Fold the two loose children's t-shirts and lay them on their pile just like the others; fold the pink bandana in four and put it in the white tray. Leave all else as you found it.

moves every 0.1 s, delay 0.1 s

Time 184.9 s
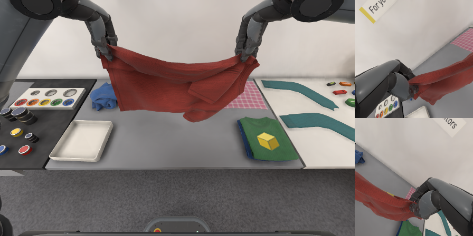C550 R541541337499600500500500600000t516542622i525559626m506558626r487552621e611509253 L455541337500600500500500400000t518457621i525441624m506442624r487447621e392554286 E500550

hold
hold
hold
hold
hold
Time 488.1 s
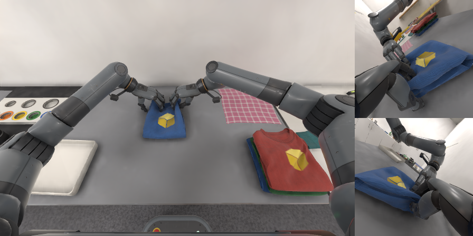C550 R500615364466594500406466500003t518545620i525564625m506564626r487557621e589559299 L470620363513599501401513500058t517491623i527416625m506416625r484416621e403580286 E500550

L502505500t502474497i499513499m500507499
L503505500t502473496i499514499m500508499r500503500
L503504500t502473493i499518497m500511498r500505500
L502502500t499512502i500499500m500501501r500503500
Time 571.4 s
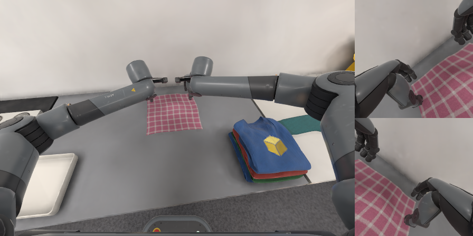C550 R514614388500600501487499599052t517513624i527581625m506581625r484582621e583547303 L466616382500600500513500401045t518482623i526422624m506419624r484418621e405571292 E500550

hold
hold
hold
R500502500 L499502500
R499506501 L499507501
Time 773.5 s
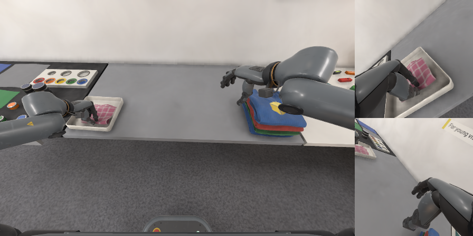C550 R548578344490597521455477586068t516505624i527589625m506589625r484589621e626538247 L406619345500600500496500400000t517464624i524447626m506456575r487460567e373535244 E500550

Lt501488496i499513495m500500499r500500499
Lt504473489i498526487m500500497r500500497
Lt506461480i497537477
Lt507460479i497537476m500500497r500500497
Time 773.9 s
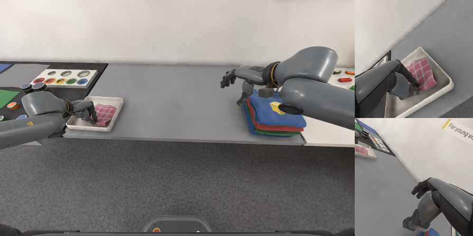C550 R548578344490597521455477586068t516505624i527589625m506589625r484589621e626538247 L406619345500600500496500400000t516463625i524449625m506456574r487460566e373535244 E500550

Lt508461480m500500497r500500497
Lm500500497r500500497
Lt510477488i499515488m500500497r500500497
Lm500500497r500500497
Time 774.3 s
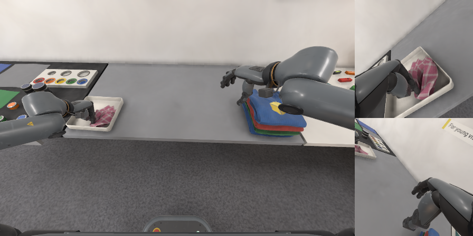C550 R548578344490597521455477586068t516505624i527589625m506589625r484589621e626539247 L406619345500600500496500400000t510447618i522468616m506454571r487460562e373535244 E500550

Lm500500497
Lm500500497r500499498
Lm500500497r500499498
Lt509481490i499513490m500500498
Lt506493497i500502498m500502500r500500502
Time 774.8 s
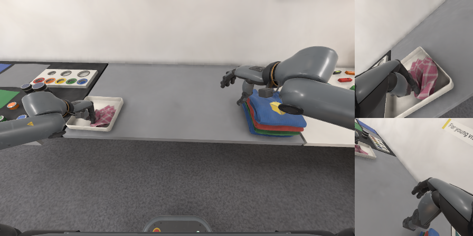C550 R548578344490597521455477586068t516505624i527589625m506589625r484589621e626538247 L406619345500600500496500400000t511445617i522468616m506451569r487459558e373535244 E500550

Lt507512504i502483506m500504503r500501505
Lt505522506i502476507m500503503r500500507
Lt504523506i502476507m500504505r500501506
Lt505525506i502471509m500502503r500500505
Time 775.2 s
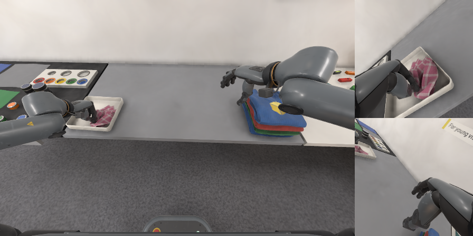C550 R548578344490597521455477586068t516505624i527589625m506589625r484589621e626538247 L406619345500600500496500400000t512449618i523462617m506454572r487459563e373535244 E500550

Lt506528507i503467510m500501502
Lt507531507i503463510m500500501
Lt509535507i504458510
Lt510539508i504454511
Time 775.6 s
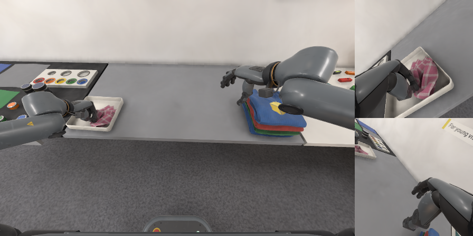C550 R548578344490597521455477586068t516505624i527589625m506589625r484589621e626538247 L406619345500600500496500400000t513449617i523460616m506456575r487459567e373535244 E500550

Lt511543508i505451511
Lt512547508i504449511
Lt514547508i505447511
Lt508532509i503464512
Lt505519507i501480509m500500499r500500499
Lt506506502i501491504m500500497r500500497
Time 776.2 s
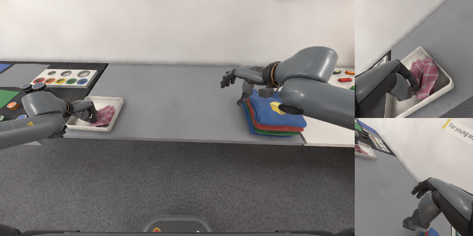C550 R548578344490597521455477586068t516505624i527589625m506589625r484589621e626538247 L406619345500600500496500400000t512456619i523457618m506456575r487459567e373535244 E500550

Lt501479493i498523491
Lt499503500i500500499m500501500r500501500
Lt499506501i501492502m500500502r500500502
Lt501498499i500503499m500500501r500500501
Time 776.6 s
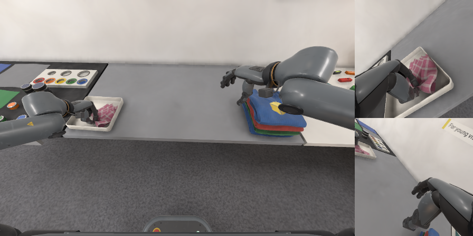C550 R548578344490597521455477586068t516505624i527589625m506589625r484589621e626538246 L406620345500600500496500400000t517463622i524448622m506456572r487460564e373535244 E500550

Lt502483495i499517494m500500497r500499498
Lt502480493i498520491r500500497
Lt501488496i499512495m500500497r500500497
Lt501493498i499507498m500500497r500500497
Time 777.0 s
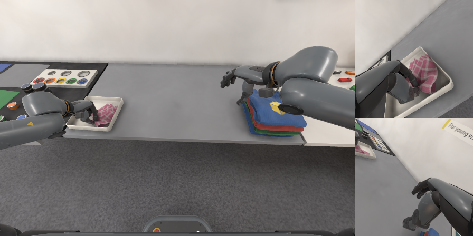C550 R548578344490597521455477586068t516505624i527589625m506589625r484589621e626538247 L406619345500600500496500400000t517463622i524449622m506457571r487459564e373535244 E500550

Lt502495499i500504499m500500497r500500497
Lt502497500i500502500m500500497r500500497
Lt501498500i500501500m500500497r500500497
Lt501499500i500501500r500499498
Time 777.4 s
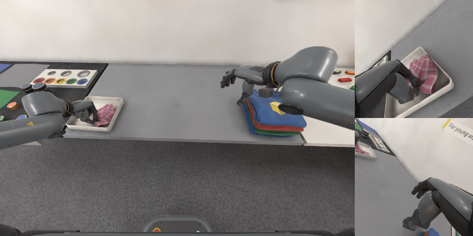C550 R548578344490597521455477586068t516505624i527589625m506589625r484589621e626538247 L406619345500600500496500400000t516464622i524449623m506456568r487459560e373535244 E500550

Li500501500m500499499
Lt501500500i500500501m500500502r500499502
Lt500501500r500500502
L500498500i500498500m500500504r500501503
L500496500501500500500t500502501i501495500m500500505r500501505
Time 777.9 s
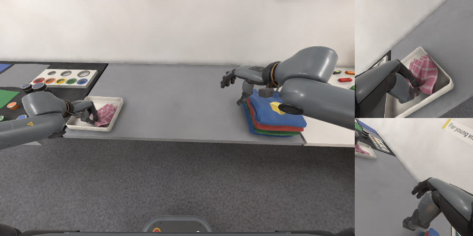C550 R548578344490597521455477586068t516505624i527589625m506589625r484589621e626538247 L406619345500600500496500400000t517464623i524448624m506456567r487458559e373535244 E500550

L499494501t500506501i501489500m500500506r500501505
L499492500502500500500t500503501i501493501m500500505r500500505
L499489500504501500500t500507500i501491500
L499487499505501500500t500502500i500497500
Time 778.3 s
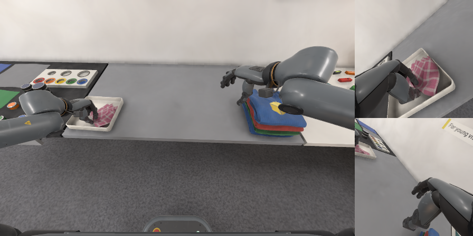C550 R548578344490597521455477586068t516505624i527589625m506589625r484589621e626538246 L405617345500600502496502400004t517469623i525439625m506456574r487460565e373534243 E500550

L498486498506502499500t500507500i501493500
L496485498507503499500t500502500i500498500
L496484497508503499500t500507500i501493500
L496484496508503499500t500502500i500498500
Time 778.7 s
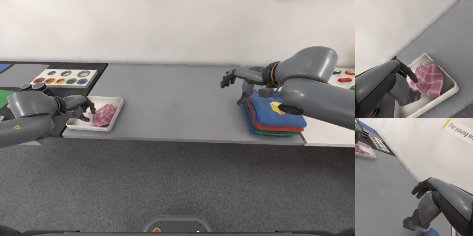C550 R548578344490597521455477586068t516505624i527589625m506589625r484589621e626539247 L404611345501599511493511401012t517474623i525433625m506456575r487459567e374527239 E500550

L496485497507503499500t500506500i501494500
L496488497505503499500t500503500i500498500
L497492497504502499500t500505500i500496500
L498494497503501500500
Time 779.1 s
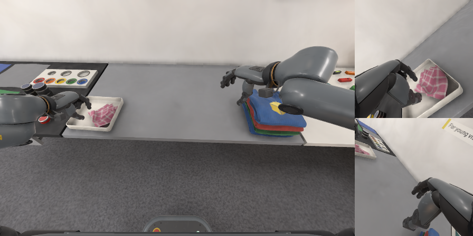C550 R548578344490597521455477586068t516505624i527589625m506589625r484589621e626539247 L403604344503598521489522403019t517478623i526428625m506456575r487459567e376521235 E500550

hold
L500499500
hold
L499500500
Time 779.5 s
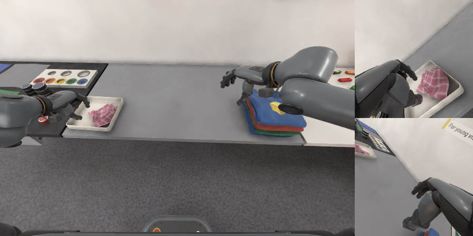C550 R548578344490597521455477586068t516505624i527589625m506589625r484589621e626539247 L402603344503597524488524404023t517481623i526426625m506456575r487459567e377520233 E500550

hold
hold
hold
Lt500503501i500495501m500500504r500501501
Lt500513501i501484502m500496520r500501513
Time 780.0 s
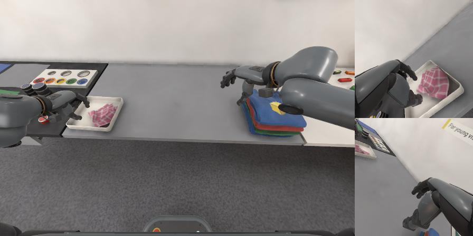C550 R548578344490597521455477586068t516505624i527589625m506589625r484589621e626538247 L402603344503597524488524404023t517481623i526426625m506456575r487459567e377520233 E500550

Lt500523500i502478501m500475541r500491537
Lt500525498i503474497m500451543r497456552
Lt500520497i502483497m500442528r495439541
Li501490498m500465511r496448517
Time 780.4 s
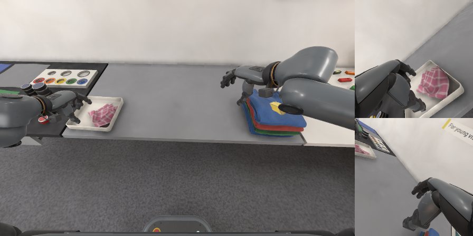C550 R548578344490597521455477586068t516505624i527589625m506589625r484589621e626538247 L402603344503597524488524404065t517502624i528404626m506435615r487451605e377520233 E500550

Lm500481500r497470500
Lm500492499r499487498
hold
hold
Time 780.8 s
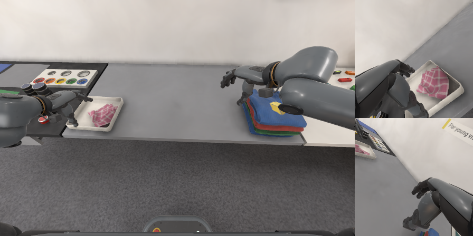C550 R548578344490597521455477586068t516505624i527589625m506589625r484589621e626538247 L402603344503597524488524404096t516513622i529396624m506396625r482396622e377520233 E500550

hold
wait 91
L500500500500502500500t500499501i500499500m500502500r500501500
L500500500500503500500t500498501i500501500m500503500r500503500
L500500500499504500500
